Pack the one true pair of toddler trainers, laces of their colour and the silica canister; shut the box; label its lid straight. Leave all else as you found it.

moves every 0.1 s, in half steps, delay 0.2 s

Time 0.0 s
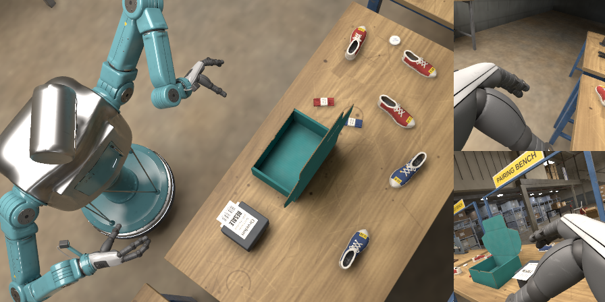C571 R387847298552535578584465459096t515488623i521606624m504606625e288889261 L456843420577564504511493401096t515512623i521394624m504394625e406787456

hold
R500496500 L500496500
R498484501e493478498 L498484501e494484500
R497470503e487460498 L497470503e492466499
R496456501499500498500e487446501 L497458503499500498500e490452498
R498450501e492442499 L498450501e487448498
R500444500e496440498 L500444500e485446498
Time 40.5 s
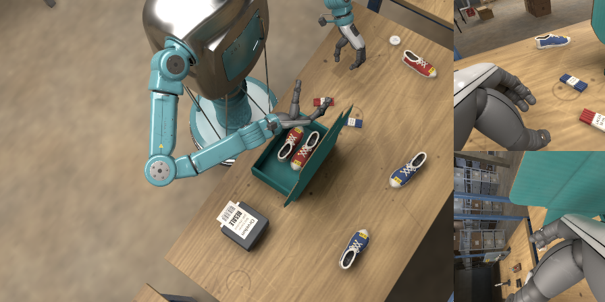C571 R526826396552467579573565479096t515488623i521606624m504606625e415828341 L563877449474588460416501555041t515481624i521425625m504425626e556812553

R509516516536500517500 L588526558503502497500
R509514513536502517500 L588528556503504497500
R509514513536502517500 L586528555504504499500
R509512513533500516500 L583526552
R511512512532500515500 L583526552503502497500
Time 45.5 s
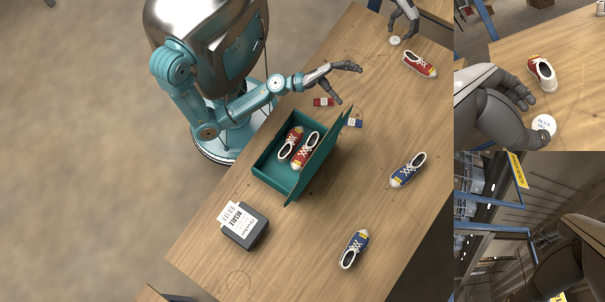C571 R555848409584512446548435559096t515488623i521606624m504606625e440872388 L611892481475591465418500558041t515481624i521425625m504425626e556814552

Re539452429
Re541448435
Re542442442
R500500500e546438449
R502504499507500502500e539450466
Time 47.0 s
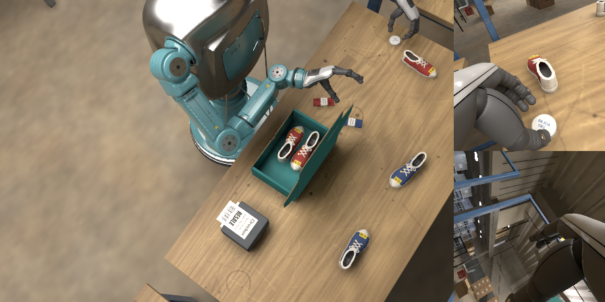C571 R555857410577543452554417514096t515488623i521606624m504606625e455861376 L611892481475591465418500558041t515481624i521425625m504425626e556814552

R493524504537512500500
R491524505537514500500
R491524505537514500500
R491524505537514500500
R490524506536514498500
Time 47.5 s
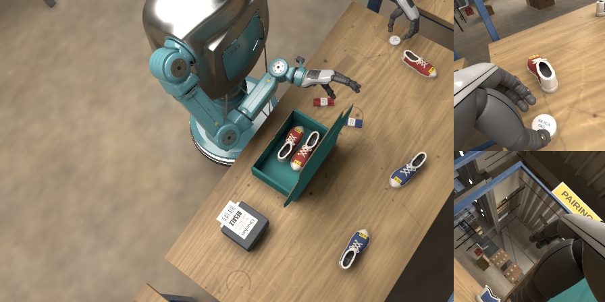C571 R553863412572558462554418478096t515488623i521606624m504606625e453866384 L611892481475591465418500558041t515481624i521425625m504425626e556814552

R488524505534514499500
R491524505535514501500e494512529
R493522504531514499500e496510522
R494512502518508500500e496506514
hold
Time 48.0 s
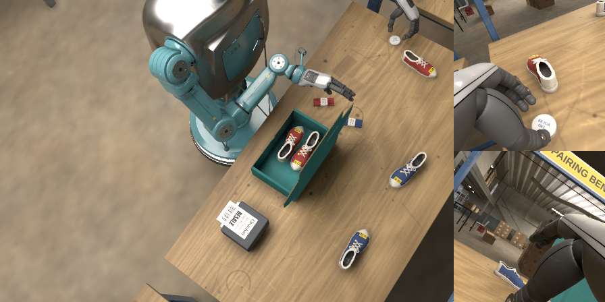C571 R551870413568568474548431447096t515488623i521606624m504606625e451870393 L611892481475591465418500558041t515481624i521425625m504425626e556814552

hold
hold
R494510502513506499500
R488520505527514498500
R483526507533520498500
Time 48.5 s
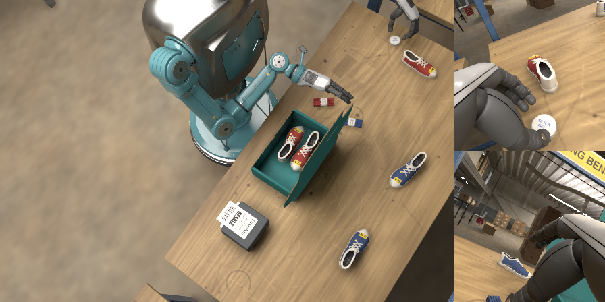C571 R550871414568570476547434441096t515488623i521606624m504606625e450871394 L611892481475591465418500558041t515481624i521425625m504425626e556814552

R481526509533522498500
R481526509533524498500
R478524508531524499500e500504527
R478524508531524499500e509498508
R478526508530524498500e513496497
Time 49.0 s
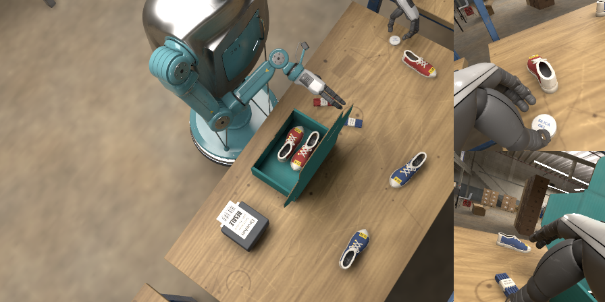C571 R545878416565574485532455417096t515488623i521606624m504606625e447874404 L611892481475591465418500558041t515481624i521425625m504425626e556814552

R478526508530524498500e513494497
R478524508531524499500e513494494
R478524508531524499500e513494494
R480524507530522498500e509496495
R484520506526518499500e503500500
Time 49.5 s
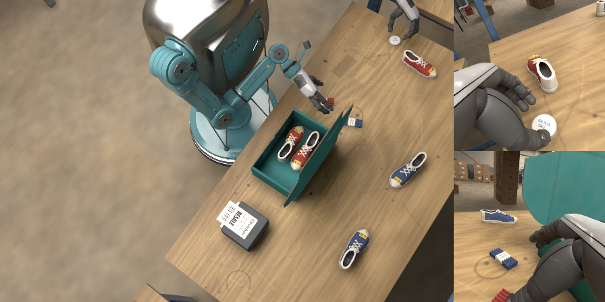C571 R539885419564576492511481403096t515488623i521606624m504606625e451873403 L611892481475591465418500558041t515481624i521425625m504425626e556814552

R488514505518514500500e501500502
R494508502e502498499
R498502501503502500500
hold
hold
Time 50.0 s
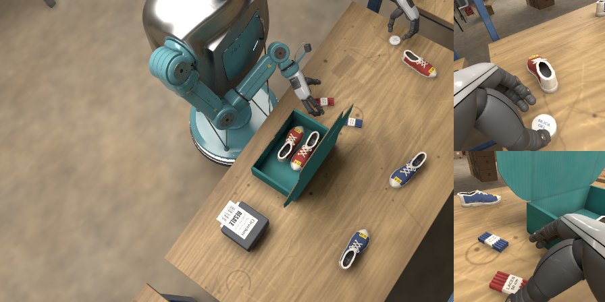C571 R536889420565576497499497400096t515488623i521606624m504606625e451872403 L611892481475591465418500558041t515481624i521425625m504425626e556814552

R500500500
Ri499500500m500493500
Ri497500500m500467494
Ri495500500m501445473
Ri495500500m502449457
Rm501472461
Rm501491478
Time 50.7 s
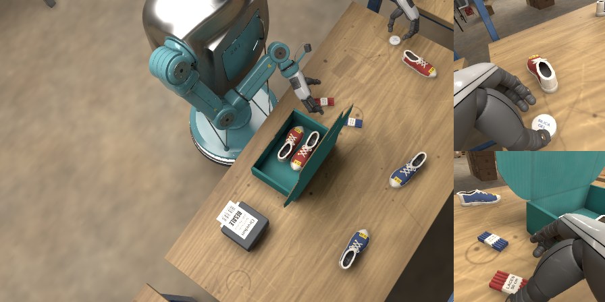C571 R536889420565576497499497400080t515488623i517605624m505560609e451872403 L611892481475591465418500558041t515481624i521425625m504425626e556814552

Rm501497491
Rm501499494
Rm500500496
hold
Lt500505501i500494501m500506497
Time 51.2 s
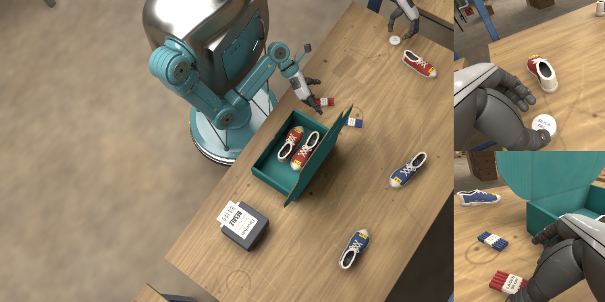C571 R536889420564576497499497400072t515488623i515605624m506543576e451872403 L611892481475591465418500558041t515481624i521425625m504425626e556814552

Lt500515502i498483502m501519484
Lt500523500i496476500m502529466
Lt500524498i495478497m502524459
Lt500518497i496485497m502511467
Lm501502486
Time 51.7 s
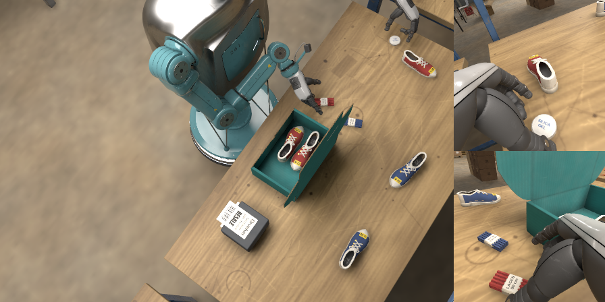C571 R536889420565576497499497400072t515488623i515605624m506543575e451872403 L611892481475591465418500558059t515502625i517402626m505454593e556814552

Lm500501494
Lm500500497
hold
hold
hold
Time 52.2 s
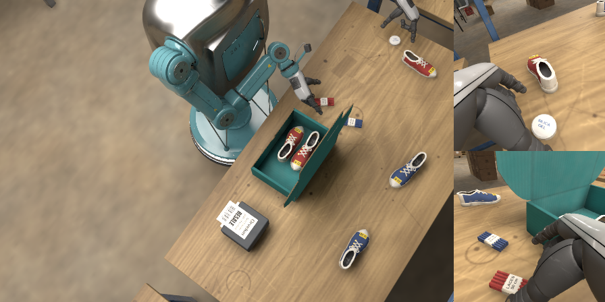C571 R536889420565576497499497400072t515488623i515605624m506543575e451872403 L611892481475591465418500558072t515512623i515394623m506457575e556814552

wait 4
Rt500503501i500491502 Lt500491502i500509502
Rt500509502i500486502 Lt500486502i500515502
Rt500511501i500484501 Lt500485499i500516497
Rt500511500i500488500 Lt500488495i500512492
Rt500510500i500489500 Lt500490489i500511485
Rt500511500i500495500 Lt501490485i500504492
Rt500512500i500495500 Lt500495491i500504493
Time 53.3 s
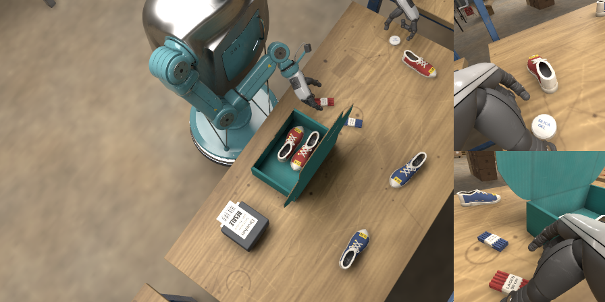C571 R536889420565576497499497400050t515501624i515587625m506543575e451872403 L611892481475591465418500558043t515494621i515415619m506457575e556814552

Rt500504500i500496500m500500499 Lt500498497i500502498
Rt500513499i501483498m500500497 Lt500497501i501505497m500500498
Rt500502500i500499500m500501500 Lt500499499i500499500m500500499
Rt500508499i500495499m501500500 Lt500497499i500502500m500500499
Rt500497500i499508501m500500502 Lt500494498i501505499m500500497
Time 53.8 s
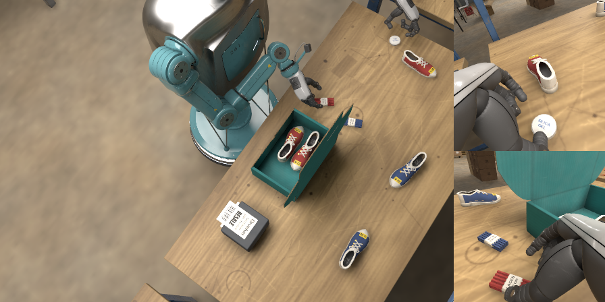C571 R536889420565576497499497400028t515515624i516573625m506543573e451872403 L611892481475591465418500558031t516486611i516422610m506457574e556814552

Rm500500501 Lt500492499i501508498
Lt500494499m500500497
Lt500505499i499494500m500500503
hold
hold
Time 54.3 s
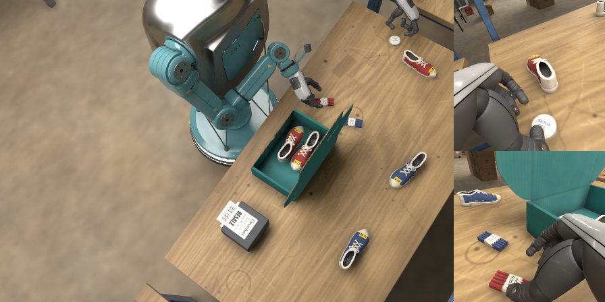C571 R536889420565576497499497400033t515514624i515580626m506544574e451872403 L611892481475591465418500558021t515478609i517428609m506457570e556814552

hold
hold
hold
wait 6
R502504499 L499504498
R509520498 L496522493
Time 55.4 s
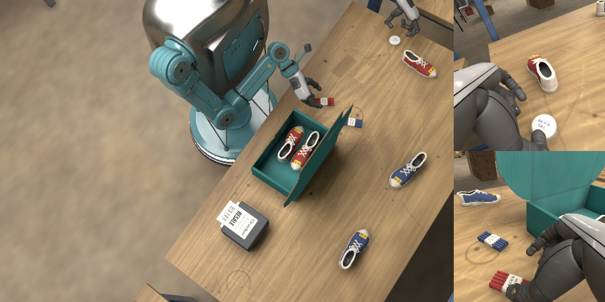C571 R536889420565576497499497400033t515514624i515580626m506544574e451872403 L611892481475591465418500558032t516485608i515420609m506457574e556814552

R514536495e509496492 L495538488
R517542495500502500500e517492486 L495546488
R517538495e515494490 L494544490
R511532498e510496496 L493536492
R507524499e507496496 L495526494
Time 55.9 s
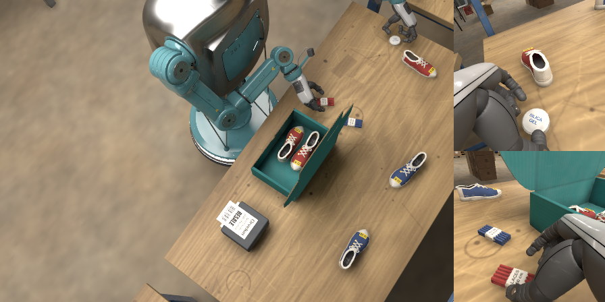C571 R540897419564576496498497400033t515514624i515580626m506544574e453871401 L610901478475590465418500558032t516485608i515420609m506457574e557819549

R504514499e505496496 L499514498
hold
Rt499500500
hold
Rt498504500i500496499 Lt500497498i501503498
R502502499t499505500i500494499 L500502500t501495498i501505498
R502500499i500495500 Li501505499
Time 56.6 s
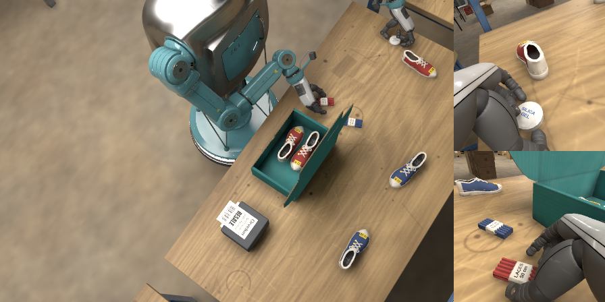C571 R541900419565576497498497400033t516514624i515580626m506544574e454871400 L609904478475591465418500558032t516485608i516421609m506457574e557821548

Rt499505500i500496500 Lt500495499i500505500
Ri500496500 Lt500496500i500505500
Rt499504500i500495500 Li500505500
Rt499504500i500495500 Lt500501500i500501499
Rt499504500i500496500 Lt500497499i501504498m500500498
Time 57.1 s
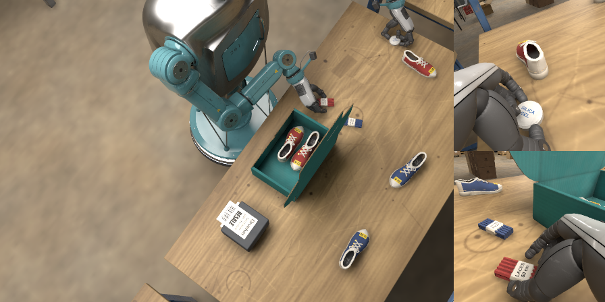C571 R541900419565576497498497400024t516519624i515572625m506544574e455871400 L609904478475591466418500558022t516479606i517428608m506457574e557821548

Rt499505500i500495500 Lt500493498i501507497m500500497
Rt499505500i500495500 Lm500500497
Rt499505500i500495500 Lt501491498i501508498m500500497
Rt499502500i500499500 Lm500500497
R500496500t499507498i501493498m500500498 L500494500m500500497
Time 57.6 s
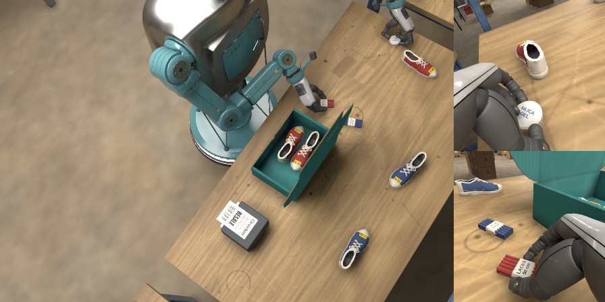C571 R541900419565576496498497400017t516524625i515566626m506544574e455871400 L609904478475591465418500558021t516479606i517429607m506456571e557821548

R500476500t500513496i502488496m500500497e511494491 L499476498m500500497
R504448499t501513496i502487496m500500497e521488484 L498452494m500500497
R509424492500496500500t501508498i501493498m500500497e525484480 L490432482
R514410485500494500500t501505499i501495499m500500497e528480478 L481422469500502500500i501509498m500500497
R518404479500492500500m500500497e531474475 L472418458
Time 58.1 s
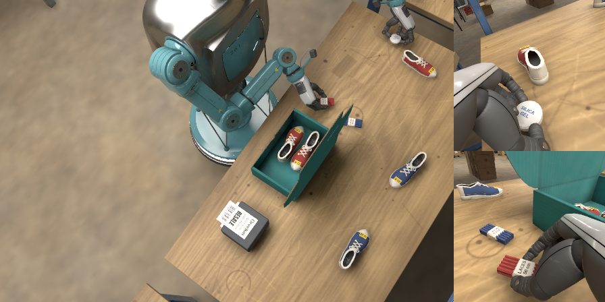C571 R541893419565576497498497400013t516527624i516564625m506544572e458869398 L609897477475591465418500558021t517478606i517429607m506456566e557815550

R523406477500492500500m500500497e536470474 L468418451
R518422481500492500500t500505499i500494498m500500497e536470474 L463422442m500499498
R512446487e527476479 L459432435
R506474492m500500497e513488491 L454446429
L452458427e519484473
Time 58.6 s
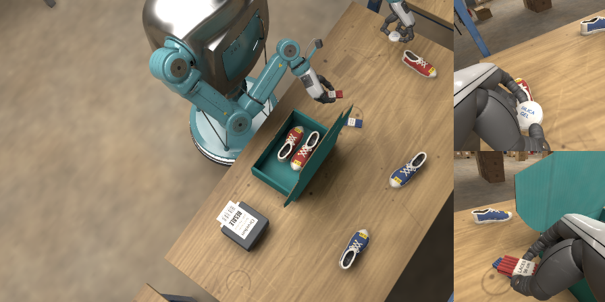C571 R546870414564576501505497400013t516526624i516564625m506544567e466862391 L600877464475591466419500559021t517478607i517429608m506456563e557806552

R500500500 L462472438e517492474
L473484457e514494477
L484496479498502501500e506500489
L496498493
hold
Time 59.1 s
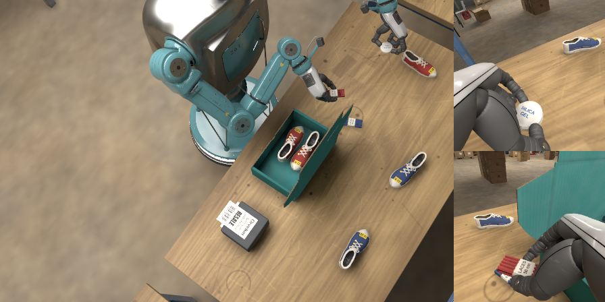C571 R546868413564576501505497400013t516526624i515564625m507544564e467861391 L591868449475591466419500559021t517478607i517429608m506455563e561804546

R500500500
R500500500500498500500 B499499500
B496492500
B490480500
L496498498 B483468500
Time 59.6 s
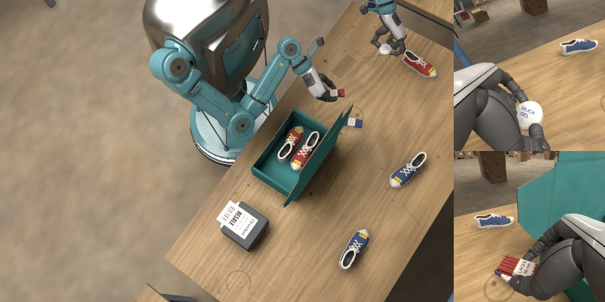C571 R546868413564576502506497400013t516526624i515564625m507544564e465861390 L590868449475590465420500559021t517478607i517429608m506455563e559805546

L495496497502498499500 B477458499
B474451499
B472448500
L499500498 B472449500
Rt501506499i501495499m500501499 B475453499
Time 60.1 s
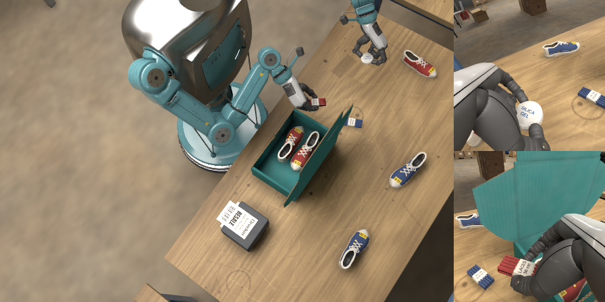C571 R524868403565576502506497400013t516526624i515564625m507544564e442861379 L569868438475591466419500559021t517478607i517429608m506455563e536805535

B479461499
B485471500
B491483500
hold
hold
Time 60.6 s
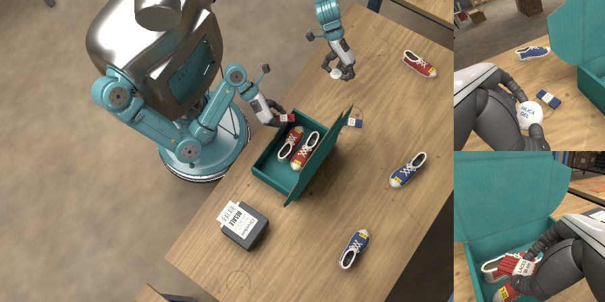C571 R502868392565576502506497400013t516527624i515564625m507545563e422861370 L546868428475591466419500559021t517478607i517429608m506455563e517805525

hold
hold
hold
hold
hold
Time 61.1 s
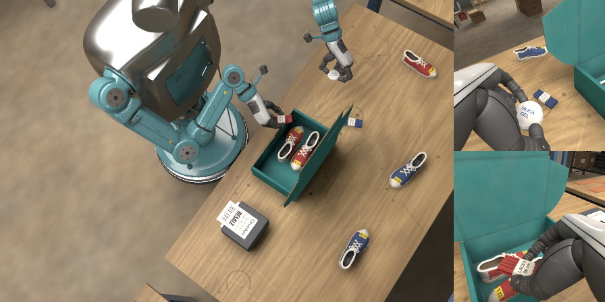C571 R502868392565576502506497400013t516527624i515564625m507545563e422861370 L546868428475591466419500559021t517478607i517429608m506455563e517805525

R515508481500494500500 L495514491
R534518460503488500500 L489528481
R549526441503482500500 L485540471
R557528434503480500500t501506499i500493499e488484450 L484546466
R549524444503482500500t501508498i501492498e493482456 L486540472
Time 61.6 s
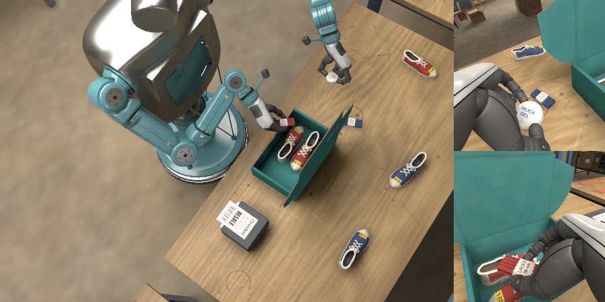C571 R506871387564576506511498401013t516527624i515564625m507545563e420861365 L545872425475591466419500559021t517478607i517429608m506455562e518807522

R534518460503486500500t501509498i501490497 L489526481
R517510480t501511498i502488497 L495512491
R505502493t501509498i501491497m500500499 L497504497
Rt501505499i501495499
L500500500500502500500
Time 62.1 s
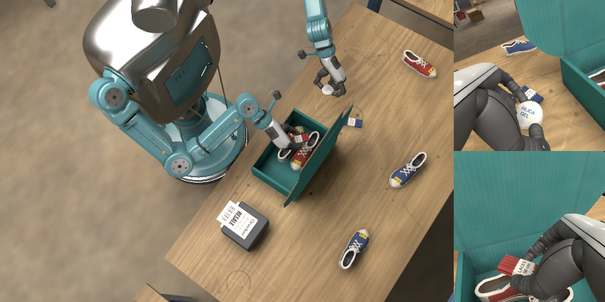C571 R516876377562577515523500403012t516527624i515563625m507545563e419858358 L542879420475591466419500559021t517478607i517429608m506455562e520810517

Rm500500501 L500500500
R500500500t500505499
R500504500
R497524503500498500500
R493544504
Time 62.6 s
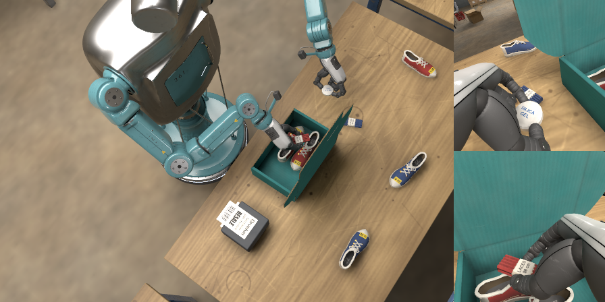C571 R516875376563577515523500403013t517527624i515564625m507545563e419858358 L542879420475591466420500560021t517478607i517429608m506455562e520810517

R493550504
R497544503
R500536500
R500528500e497502500
hold
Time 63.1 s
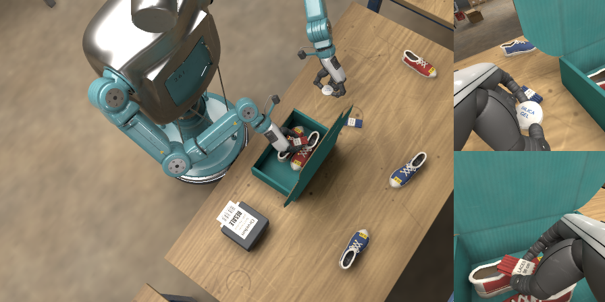C571 R515886377562577515524500403013t517526624i515564625m507545563e415861360 L542879420475591466420500560021t517478607i517429608m506455562e520810517

R499506498
Rt500507498i501493498
Rt500509498i501491497
Rt500507498i501493498
Rt500502500i500498500
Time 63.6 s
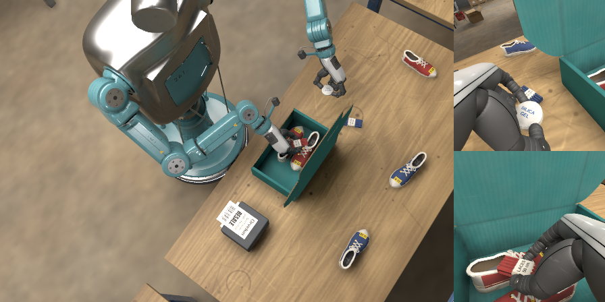C571 R515888377563576516524500403013t517527624i516564625m507545563e415861360 L542879420475591466420500560021t517478607i517429608m506455562e520810517

Rt500499500i500501500
Rt500498500i500502500
Rt500498500i500502500
Rt500498500i500503500
Rt499496500i500504500
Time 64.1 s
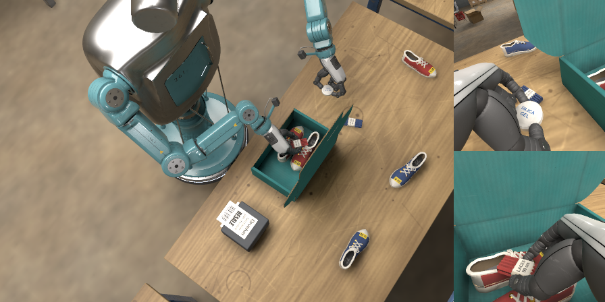C571 R514889377563577515524500403016t518525624i516566625m507545564e415861360 L542879420475591466420500560021t517478607i517429608m506455562e520810517

Ri500503500
hold
Rt499500500i500502500m500499505
R501494502t499501500i500502500m500500506 L499500498
R501474502t499501500m500500506 L490496485
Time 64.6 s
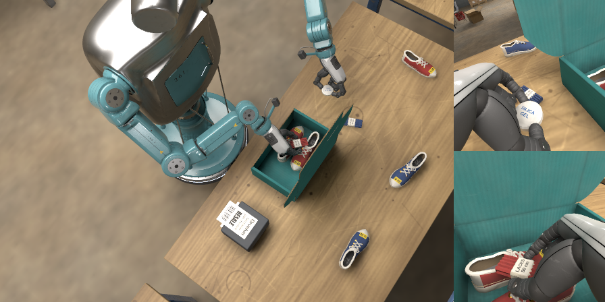C571 R514889377562577515524500403022t517521624i515569625m507545564e415861360 L542879420475591466420500560021t517478607i517429608m506455562e520810517

R500448500t499501500i500501500m500500505 L479490467
R494420500494496502500t499500500m500499505 L468484448
R490402501487492506500e527468476 L460480436
R484394500481488509500e533458471 L455480430
R482390500478486508500e534454473 L457482429
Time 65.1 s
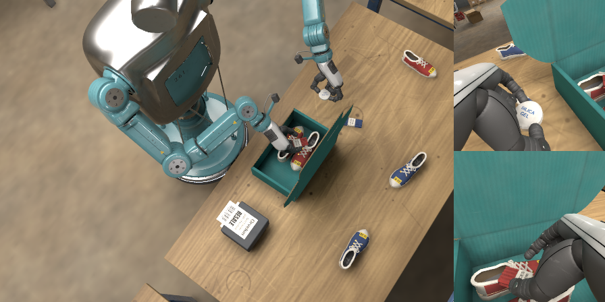C571 R514876377561578514526498403021t516522624i515572625m507544573e418857357 L537877412475591466420500560021t517478607i517429608m506455562e523811510

R482388500477486510500e538450477 L455486428
R482388500477486510500e541444480 L455490428e512504429
R483390502477486510500e540438481 L455494428
R483390502477484510500e541432483 L455496428
R485390498475484511500e540420479 L454500429
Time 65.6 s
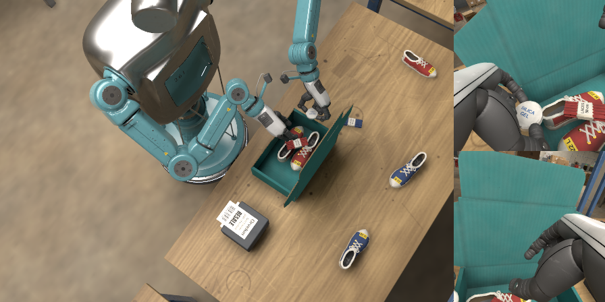C571 R509847377554584505538481410021t516522624i515572625m507543574e428843351 L525873393475591466420500560021t517478607i517429608m506455562e526813493

R489392491472482511500e531380457 L455502428
R502400477472482511500e514356443 L455506428
R515414463471482512500e496364447 L454510429
R535438446471482512500e486404462 L454516429
R551460431471480512500e481442472 L457516429
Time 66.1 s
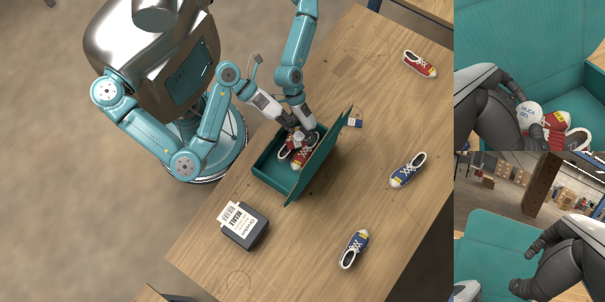C571 R506819373545589491554465424021t516522624i515572625m507543574e434813340 L513874373475591466420500560021t517478607i517429608m506455562e524817472

R562486422472482511500e482472479 L458518433500498500500
R565502419477484510500e488496489 L460518439
R555510436481488506500e493508495 L468514451
R541512453487490503500 L479510467
R523508475491494502500 L491506484
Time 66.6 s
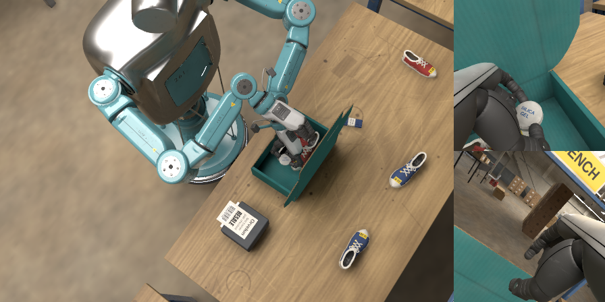C571 R520813354538589476569455443021t516522624i515572625m507543574e431805336 L501878356475591466419500559021t517478607i517429608m506455562e516821454

R508504491
hold
L498500501
hold
hold
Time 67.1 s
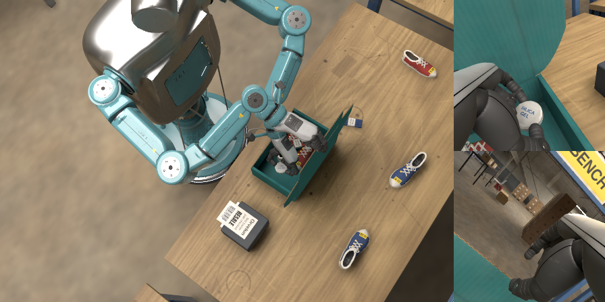C571 R524814349537589472572454448021t516522624i515572625m507543574e431806336 L500879353475591466419500559021t517478607i517429608m506455562e515822452

hold
R501500502
hold
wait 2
L500526500
L500552500
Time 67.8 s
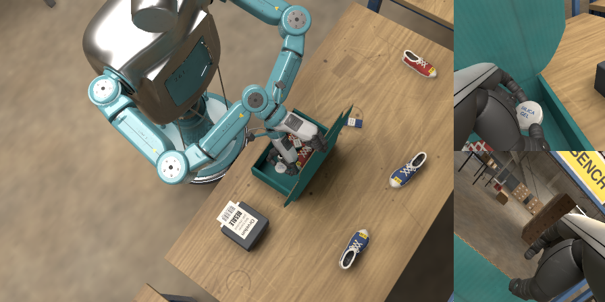C571 R524814350537589472572454448021t516522624i515572625m507543574e431806336 L500880353475591466419500559021t517478607i517429608m506455562e515822452

L498572501500502500500
L498576501e482540497
L500570503e483534496
L498556501
L498542501
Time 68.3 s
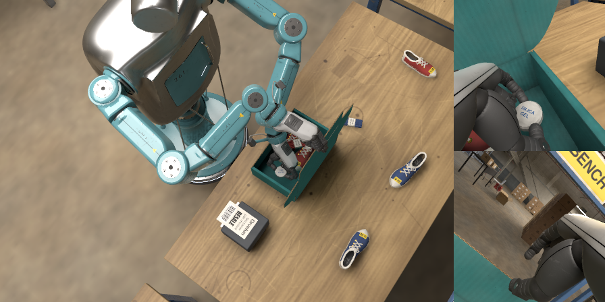C571 R524814350537589472572454448021t516522624i515572625m507543574e431806336 L499896353475591466420500560021t517478607i517429608m506455562e511831451

L500530500
L500516500
L500506500
hold
hold
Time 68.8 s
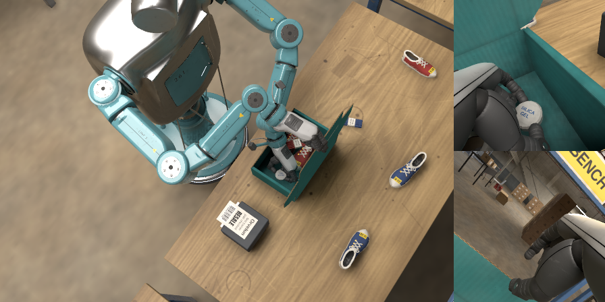C571 R524814350537589472572454448021t516522624i515572625m507543574e431806336 L499903353475591466420500560021t517478607i517429608m506455562e509835451

Rt500502500i500498500 Lt501493498i501506499
Ri500499500 Lt500498499i500502499
Rt500507499i500494499m500500499 Lt500501500i500499500
Rt499500500i499500500m499500500 Lt500502500
Rt500505499i500495499m500500499 Lt500503500i500499500
Rt500499501i500500501m500500501 Lt499503500i500498500
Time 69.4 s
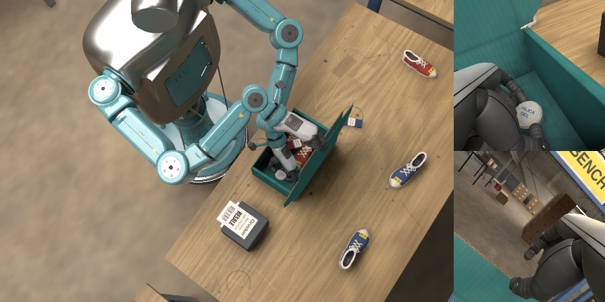C571 R524814350537589472572454448016t516526624i515568625m507543574e431806336 L499903353475591466420500560022t517479607i517427608m506455562e509836451

Rt500502500i500497500 Lt498503500i500497499
Rt500508498i501492498m500500498 Lt500501500m500501503
Rt500499500i500501500m500500501 L500496500m500501506
Rm500500501 L500476500
L500450500m500500506
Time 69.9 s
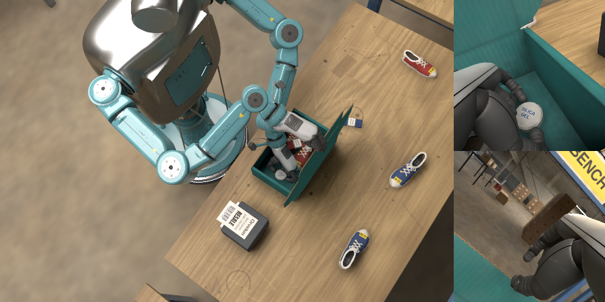C571 R524814350537589472572454448008t515530623i516563624m506543573e431806336 L499903353475591466420500560027t516483607i517424607m506456564e509835451

R500500500500502500500 L501424502m500500506e525454505
L502406506e530444511
L505408530497498503500m500500503e539450538
L510422560492498507500e544464568
L516438585490496506500e545474594
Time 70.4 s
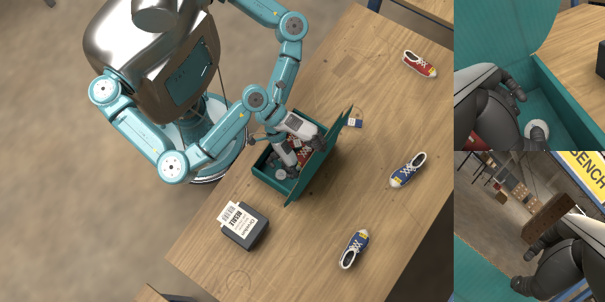C571 R524814350537589472571454447016t515525624i515568625m506543575e431806336 L500886354475590466420500559027t517482607i517424607m506457573e516825455

L518452596488496508500e538484607
L517472605489496509500e527494619
R500498500 L517488607488496511500e514502626
L517506607488496511500e503508628
L517520602489496509500e492510621
